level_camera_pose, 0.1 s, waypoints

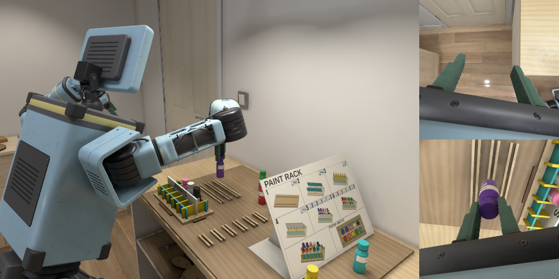R 40 465 1194, 0 100 0, -59 0 -80, 27. L -489 312 1454, 38 82 43, 38 29 -88, 70. Base. Camera 651, 0 30 95, 100 1 0
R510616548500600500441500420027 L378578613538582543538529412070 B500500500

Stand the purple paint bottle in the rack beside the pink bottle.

R497612547499600499440499420001
